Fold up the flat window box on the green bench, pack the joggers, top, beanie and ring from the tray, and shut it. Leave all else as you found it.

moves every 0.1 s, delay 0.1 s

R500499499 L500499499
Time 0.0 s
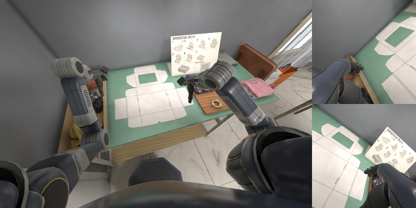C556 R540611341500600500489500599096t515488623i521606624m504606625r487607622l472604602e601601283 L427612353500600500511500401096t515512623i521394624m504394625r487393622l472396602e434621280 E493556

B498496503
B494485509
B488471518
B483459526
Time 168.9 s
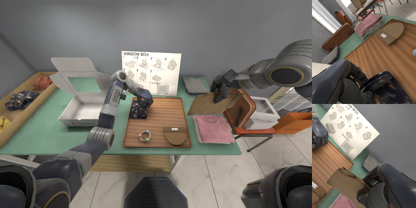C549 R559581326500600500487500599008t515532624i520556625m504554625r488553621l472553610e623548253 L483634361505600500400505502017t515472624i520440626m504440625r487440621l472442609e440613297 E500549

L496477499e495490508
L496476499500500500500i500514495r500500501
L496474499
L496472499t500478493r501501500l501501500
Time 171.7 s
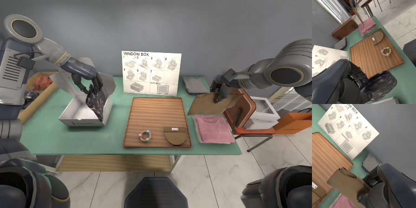C549 R559581326500600500487500599008t515532624i520556625m504554625r488553621l472553610e624553255 L429581337487599498402487484017t516472624i521440626m504440625r488440621l473443609e384573284 E500549

hold
hold
Rt502518494i500487494m500494497r500500501
hold
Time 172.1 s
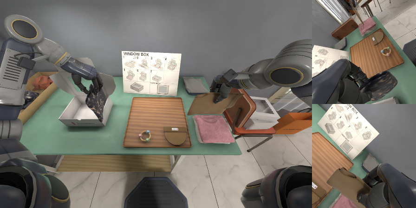C549 R559581326500600500487500599008t515532624i521556625m504554625r488553621l472553610e624555257 L429581337487599498402487484017t515472624i521441626m505440625r488440622l473442609e384573283 E500549

hold
Ri499488495r500497499
B500504500
B499512500
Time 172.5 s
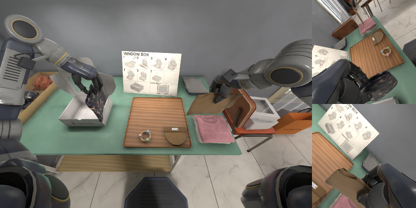C549 R559581326500600500487500599008t515532624i522555625m503554625r487553622l472553610e623555257 L429581337487599498402487484017t515472624i521441626m505440625r488440622l473442609e383573283 E500549

B498523500
B498533500
B498543501
B497551501
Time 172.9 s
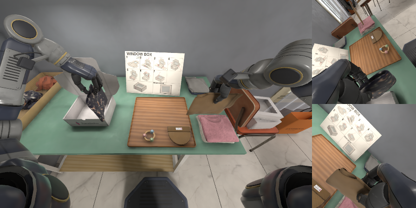C549 R558581326500600500487500599008t515532624i522555625m503554625r487553622l472553610e620555257 L428581337487599498402486484017t515472624i521441626m505440625r488440622l473442609e380573283 E500549

B496557501
B496562500
B496565500
B496567501
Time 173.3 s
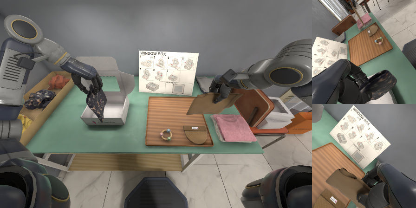C549 R559581326500600500487500599008t515532624i522555625m503554625r487553622l472553610e620555257 L429581337487599498402487484017t515472624i521441626m505440625r488440622l473442609e380573283 E500549

B496566501
B496564501
B496559501
B496553501
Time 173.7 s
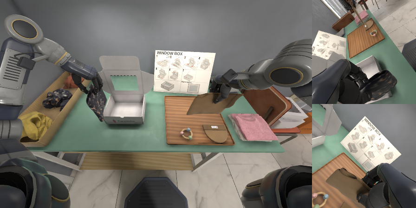C549 R559581326500600500487500599008t515532624i522555625m503554625r487553622l472553610e621555257 L429581337487599498402487484017t515472624i521441626m505440625r488440622l473442609e381573283 E500549

Rr501497499 B497546500
B498537500
B499527500
B499517500
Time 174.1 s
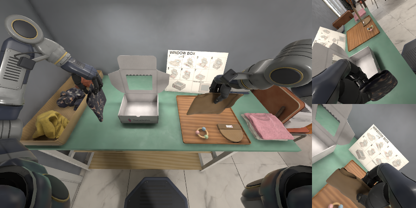C549 R559581326500600500487500599008t516532624i522555625m503554625r488552622l472553610e624555257 L430581337487599498402487484017t515472624i521441626m505440625r488440622l473442609e384573284 E500549

hold
L503498499500500501500
hold
hold
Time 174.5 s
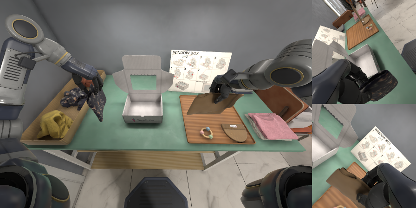C549 R559581326500600500488500599008t516532624i522555625m503554625r488552621l472553610e624555257 L429581337486599498402486484017t515472624i521441626m505440625r488440622l473442609e384573284 E500549

hold
hold
L499500498
hold
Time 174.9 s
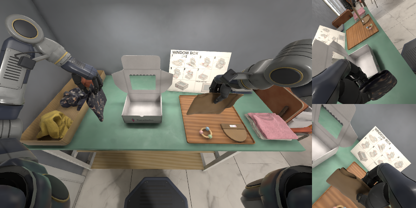C549 R559581326500600500487500599008t516532624i522555625m503554625r488552621l472553610e624555257 L429581337486599498402486484017t515472624i521441626m505440625r488440622l473442609e384573284 E500549

hold
hold
R489500502499500500500
R477501506498501500500
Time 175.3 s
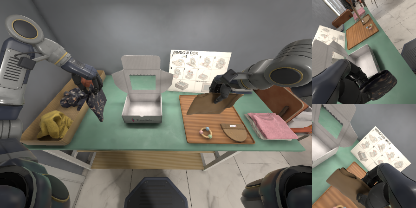C549 R558581326500600500488500599008t516532624i522555625m503554625r488552621l472553610e623554259 L429581337486599498402486484017t515472624i521441626m505440625r488440622l473442609e384573284 E500549

R467502511497501500500e484490543
R459502514496501500500t501518494m501495498r500497498e475496556
R454503515495501499500e468497560
R452503515495502499500e463490554
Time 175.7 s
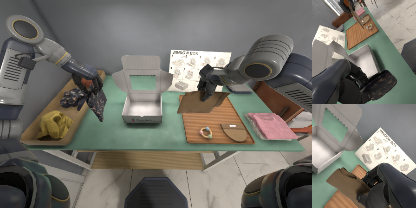C549 R543582331500600494489506599008t516532624i522555625m504554625r488552621l472553610e614551281 L429581337486599498402486484017t515472624i521441626m505440625r488440622l473442609e384573284 E500549

R451503514496502500500e461487546
R451503514496502500500e459489541
R452503515496502500500e455491537
R452504515495501500500e455494532
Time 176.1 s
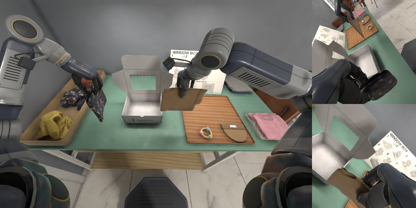C549 R522584338501599487492513599008t516532624i522555625m504554625r487552621l472553610e596546299 L429581337486599498402486484017t515472624i521441626m505440625r488440622l473442609e384573283 E500549

R452503515495501500500e453496528
R452503515496502501500e452498524
R452503515496502501500e451499520
R452504515496501500500
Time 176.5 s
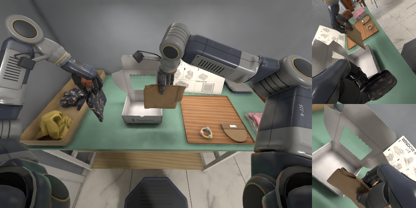C549 R500586345500598479494521598008t516532624i522555625m504554625r487552621l472553610e575545310 L429581337486599498402486484017t515472624i521441626m505440625r488440622l473442609e384573283 E500549

R455509515495501500500
R459515514494501500500
R470525512494501500500
R481534510494501501500
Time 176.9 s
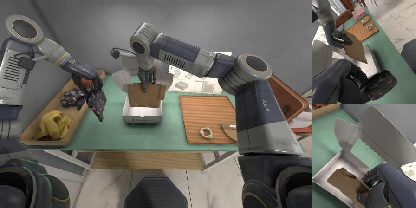C549 R481591351500595470496530595008t516532624i522555625m504554625r487552621l472553610e554549315 L429581337486599498402486484017t515472624i521441626m505440625r488440622l473442609e384573283 E500549

R490538507494500501500
R495537503496500501500
R499535500498500500500
R500531497
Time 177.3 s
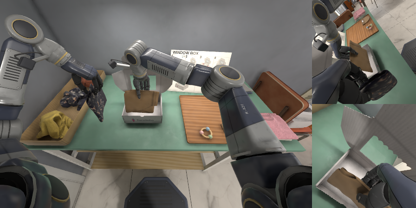C549 R476607354500593463496537593008t516532624i522555625m504554625r487552621l472553610e550559316 L429581337486599498402486484017t515472624i521441626m505440625r488440622l473442609e384573283 E500549

R501525496
R502520496
R501515498e501505500
R501512498
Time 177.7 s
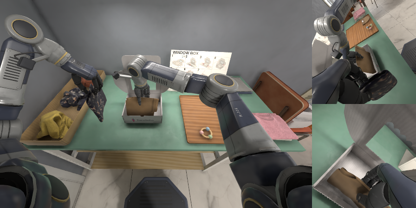C549 R476618353500593462496538593008t516532624i522555625m504554625r487552621l472553610e551564316 L429581337487599498402486484017t515472624i521441626m505440625r488440622l473442609e384573283 E500549

R501505498
R501501498
hold
hold
hold
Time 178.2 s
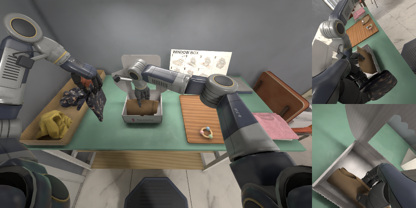C549 R476620353500593462496538593008t516532624i522555625m504554625r487552621l472553610e551564316 L429580337487599498402486484017t515472624i521441626m505440625r488440622l473442609e384573283 E500549

R502499499
R503499499
hold
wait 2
R502501504501501500500t500509498i499494498m500497499r500499499
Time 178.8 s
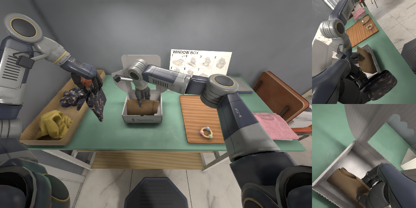C549 R477620353500593462496538593008t516532624i522555625m504554625r487552621l472553610e551564316 L429580337487599498402486484017t515472624i521441626m505440625r488440622l473442609e384573283 E500549

R503504510502503500500t501500500i500499500m500499500r500499500
R503505512502503499500t500499500i500502500m500501500r500501500l500502500
R502505512502503499500t500498500i500503500m500503500r500502500l500503500
R501505510504502499500t500497499i500504499m500504499r500504500l500505500
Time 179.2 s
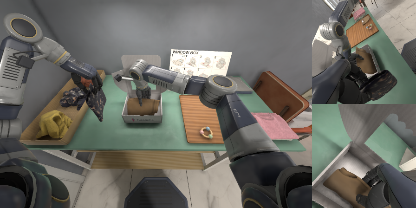C549 R478621357499593464500536593012t516529625i522557625m504555626r487554621l472554610e550564316 L429580337487599498402486484017t515472624i521441626m505440625r488440622l473442609e384573283 E500549

R501506507505501499500t500494500i500508500m500511500r500510500l500511500
R502507505506501500500t500485500i500516501m500513500r500522500l502521499
R501508505506500500500t500479500i499523501m500523500r500524500l500525500
R501507504506500500500t500477500i499526500m500525500r501526500l499524499
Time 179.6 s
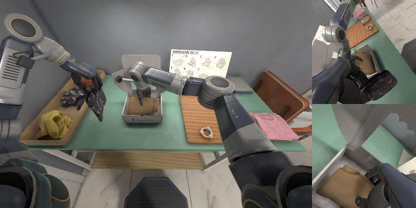C549 R478625361499596471502529596037t515518625i522570626m504568625r487571622l473572610e550566316 L429580337487599498402486484017t515472624i521441626m505440625r488440622l473442609e384573283 E500549

R501507504507500500500t500480500i499523500m500520501r501519501l500522496
R502508503507500500500t500489500m500516500r500515500
R501508502506500500500r500508499
R501508501506500500500e500501500
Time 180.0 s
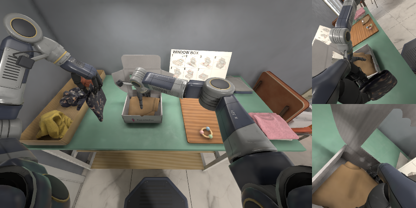C549 R478628363500598480501520598086t515495625i521598626m504595626r488596622l473596606e551567316 L429580337487599498402486484017t515472624i521441626m505440625r488440622l473442609e384573283 E500549

R501509501507500500500e500502500
R501509501507500500500l499502499e500502500
R501509501506500500500
R501508502506500501500
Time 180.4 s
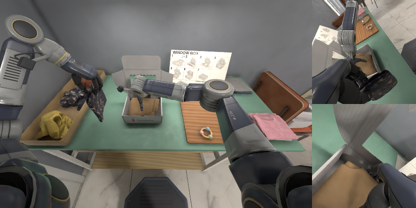C549 R478633365500599490501510599088t515495625i521598626m504598625r488599621l473597606e551569316 L429581337487599498402486484017t515472624i521441626m505440625r488440622l473442609e384573283 E500549

R501508501506500501500
R501508502506500500500
R501507502506500500500
R501505502506500500500
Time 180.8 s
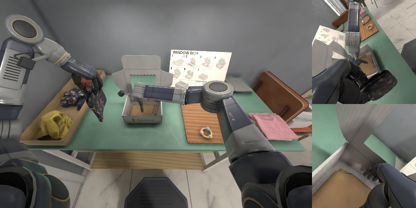C549 R478637367500600499502501600088t515495625i521598626m504598625r488599621l473596606e552571316 L429581337487599498402486484017t515472624i521441626m505440625r488440622l473442609e384573283 E500549

R501503502506500500500
R501502501505500500500
R501501500504500500500
R501501500
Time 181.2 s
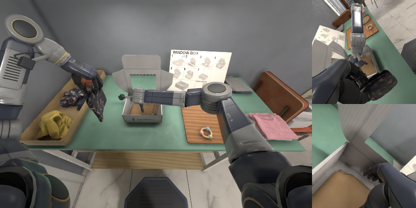C549 R478639368500600507501493600088t515495625i521598626m504598625r488599621l473596606e552571316 L429581337487599498402486484017t515472624i521441626m505440625r488440622l473442609e384573283 E500549

R501501500501500500500m500501500
hold
hold
hold
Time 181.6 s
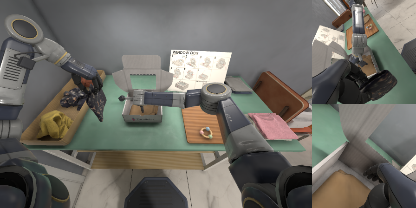C549 R478639368500600509501491600088t515495625i521598626m504598626r488599621l473596606e552572316 L429581337487599498402486484017t515472624i521441626m505440625r488440622l473442609e384573283 E500549

R500487497
R501474495e505486501
R505462494498495500500e514479501
R511457492495490500500e523476500 Le501499502
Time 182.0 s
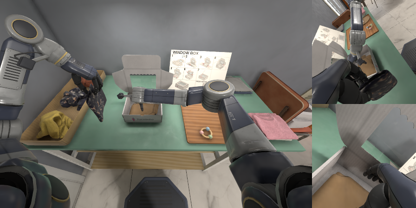C549 R478630367500600507499493600088t515495625i521598626m504599625r488599621l473596606e555567316 L429581337487599498402486484017t515472624i521441626m505440625r488440622l473442609e384573283 E500549

R521460489494486499500e534478497 Le501499502
R531467486495483498500e543482493
R542478485498482497500e551488488
R550489483500482497500e556494482 L503499500
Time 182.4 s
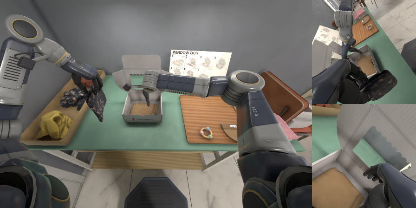C549 R491616361502600502475499597088t515495625i521598626m504599625r488599621l473596606e573558313 L429581337487599498402486484017t515472624i521441626m505440625r488440622l473442609e384573283 E500549

R553493483501483497500e557496476 L511499505500501500500e503493506
R553495483501483497500e555496471 L521500511500503501500e504484510
R553495483501483496500e551496466 L531500519500505501500e510474517
R553495482501484496500e548498462 L539500524501506501500e517478524
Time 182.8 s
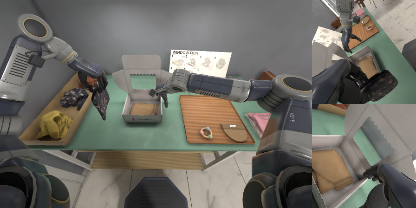C549 R514613354507600505451499587088t515495625i521598626m504599625r488599621l473596606e597556300 L437581342486599498402485488017t515472624i521441626m505440625r488440622l473442609e386567287 E500549

R552496482501486497500e544499458 L544500527501506500500e528486531
R552497483501488498500e540502455 L545501527500507500500e533491535
R552499483e535503453 L544504527500507501500e535493534
R552500481500500499500e530504452 L541511524501506502500e535496528
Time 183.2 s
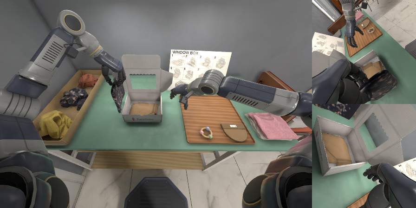C549 R536612347509599508437499578088t515495625i521598626m504599625r488599621l473596606e615556280 L456582354485599499401485498017t515472624i521441626m505440625r488440622l473442609e399561301 E500549

R552502480500506500500e525506451 L531524516501504503500e524505519
R551504481500511502500e520505450 L519535508501502504500e514514509
R550505481499514502500e516504450 L510540503501501504500e506518503
R550505480499515502500e511505450 L506538500501500503500t499479494i499513495l501502499e503518501
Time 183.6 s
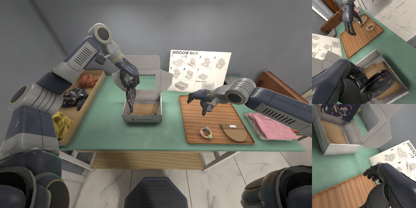C549 R558614338507599507449498586088t515495625i521598626m504599625r488599621l473596606e624559257 L466596360479598500402479502017t515472624i521441626m505440625r488440622l473442609e407566306 E500549

R551505480499515502500e507505450 L503531499501500503500e502515500
R551506481499515502500e503504452 L504525498500500504500e503511500
R551506480499515503500e499505454 L510519498500500506500e509502505
R551505480499516503500e496505457 L516516499501500507500e515499509
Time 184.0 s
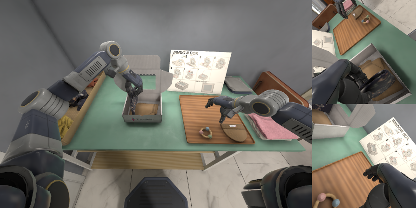C549 R581616330504600505470497595088t515495625i521598626m504599625r488599621l473596606e625561235 L468608359472596500404472502017t515473625i521441626m505441624r488440621l473443609e409570307 E500549

R551505481499516502500e494504461 L520517500501500507500e520506510
R550505481499515502500e493504465 L521519499500500506500
R548505482499514502500e492504469 L521521499500500504500
R543504483499513502500e493498476 L521522499500500503500
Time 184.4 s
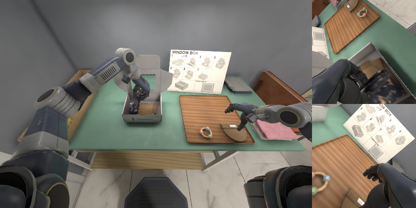C549 R602619322501600503493497600088t515495625i521598626m504599625r488599621l473596606e622563218 L477616360464593501407464502017t515473625i521441626m505441624r488440621l473443609e417572311 E500549

R534503486499510501500e494464489 L519522499500500503500
R525502490500508501500e495449498 L518522498501500504500
R514500494500505500500e496468502 L516521499501500505500
L515519499500500506500
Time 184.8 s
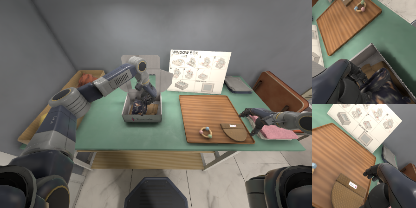C549 R614620317500600502505498600088t515495625i521598626m504599625r488599621l473596606e619549215 L485626359458591501409458502017t515473625i521441626m505441624r488440621l473443609e425575314 E500549

L513518498500500507500
L510513499501500506500
L505507499501500503500
hold
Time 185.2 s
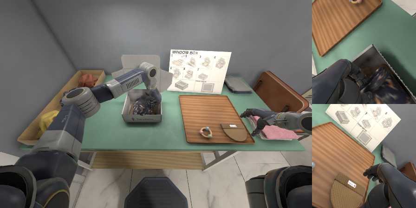C549 R614620317500600502505498600088t515495625i521598626m504599625r488599621l473596606e619548215 L489631359450587501413450501017t515473625i521441626m505441624r488440621l473443609e432576315 E500549

hold
L499499499500500500500
hold
Lt499478493l500501500
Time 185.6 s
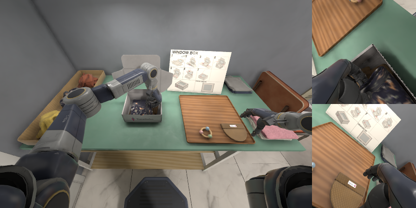C549 R614620317500600502505498600088t515495625i521598626m504599625r488599621l473596606e619548215 L490631359450587501413450501017t515473625i521441626m505441624r488440621l473443609e432576315 E500549

hold
R498499499
R497499499
hold
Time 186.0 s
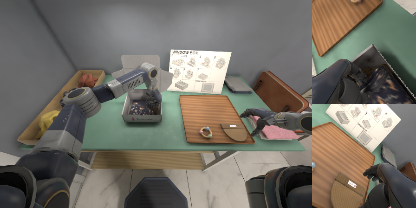C549 R614620317500600502505498600088t515495625i521598626m504599625r488599621l473596606e619548215 L489631359450587501413450501017t515473625i521441626m505441624r488440621l472443609e432576315 E500549

hold
hold
L498500499t500489497i500506498m500503499
Lt500499500i500501500m500501500r500501500l500501500
L497499499500500499500t500501500i500499500m500498500r500498500l500498500
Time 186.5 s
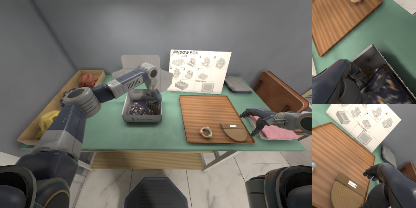C549 R613620317500600502505498600088t515495625i521598626m504599625r488599621l473596606e619548215 L489631359450587501413450501019t515474625i521441626m505440625r488441621l472443609e432576315 E500549

L497499499t500502500i500497500m500497500r500497500l500497500
Lt500503500i500496500m500496500r500495500l500495500
L498500499t500506499i500489499m500492500r500490500l501491500
L497499499500500499500t500508499i500486499m500488500r500487500l500488501
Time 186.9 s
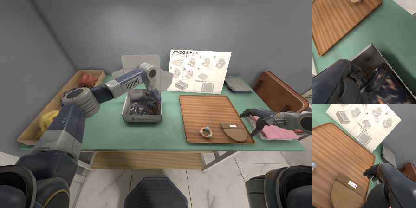C549 R613620317500600502505498600088t515495625i521598626m504599625r488599621l473596606e619548215 L489631359451587501413451501028t515478625i521435626m505435625r488434622l472437609e431576315 E500549

L497497499t500504500i500490500l499486500
L498489499500500496500l500490500
L499478499500500493500
L496469499500500490500
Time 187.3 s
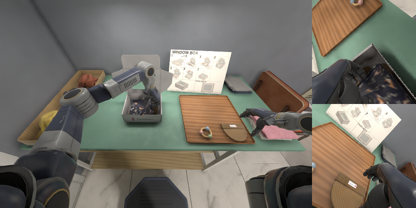C549 R613620317500600502505498600088t515495625i521598626m504599625r488599621l473596606e619548215 L488627359456590501410456501042t515482625i521424626m505425625r488424622l472423610e428575314 E500549

L491465499500500488500e480494495
L482465498501498486500e469495490
L472468496502495486500m499499501
L459478494504491489500
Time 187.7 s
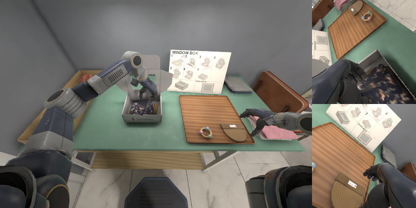C549 R613620317500600502505498600088t515495625i521598626m504599625r488599621l473596606e619549215 L482613359474597502403474498043t515482625i521424626m504425625r488424622l473422610e415574310 E500549

L450489493506488492500
L446495492506487494500e454512465
L445496491506486494500e458512461
L446496491506486494500e463515458
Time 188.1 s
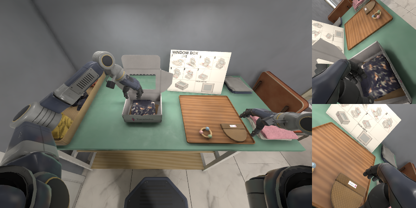C549 R614620317500600502505498600088t515495625i521598626m504599625r488599621l473596606e620549215 L460610356484599507404486477043t515482625i521424626m504424626r488424622l473422610e395580295 E500549

L446496491506486495500e470515459
L449496492506487495500e476514460
L453497493505488496500e482513464
L463497494504490497500e488510472
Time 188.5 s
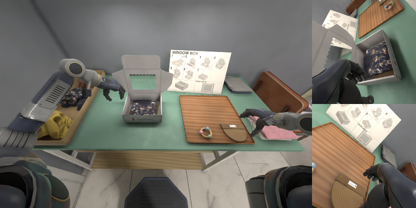C549 R614620318500600502505498600088t515495625i521598626m504599625r488599621l473596606e620549215 L438608354490599513410497458043t515482625i521424626m504424626r488424622l473422610e384587277 E500549

L474498495503493497500e493507481
L486499497
L496499499501499500500
hold
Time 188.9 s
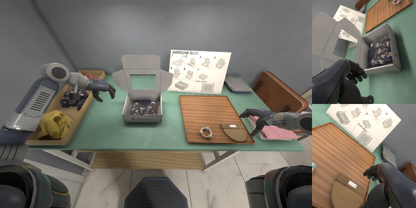C549 R614620318500600502505498600088t515495625i521598626m504599625r488599621l473596606e620549215 L431607353492598516412501452043t515482625i521424626m504424626r488424622l473422610e382589272 E500549

L500500499
R500499499
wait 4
Rt500499500i500502499
Rt500491498i500511496m500506498r500503500l499503499
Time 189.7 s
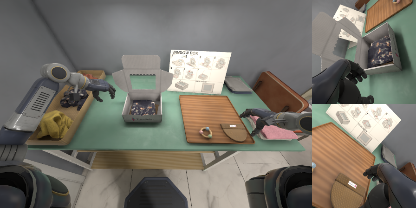C549 R614620318500600502505498600089t515495625i521598626m504599625r488599621l473596606e620549215 L431608353492598516412500452043t515482625i521424626m504424626r488424622l473422610e382589272 E500549

Rt500480492i500518492m500515494r500512496l499507497
Rt501474486i500524486m500524488r500522490l499515491
Rt499479485i500521485m500523486r500524487l498521484
Rt498489490r500515491l498521482
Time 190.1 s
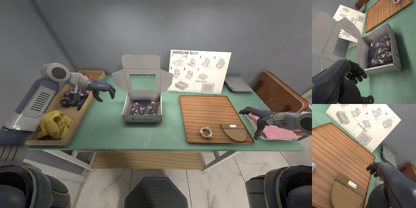C549 R614620318500600502505498600096t516468612i521624612m504623614r488620612l471612597e620549215 L431608353492598516412500452043t515482625i521425626m504424626r488424622l473422610e382589272 E500549

Rt499495494m500508494r500510493
Rr500506495l499506493
hold
R499502500500498500500t500505505i500495505m500495505r500495504l501497504
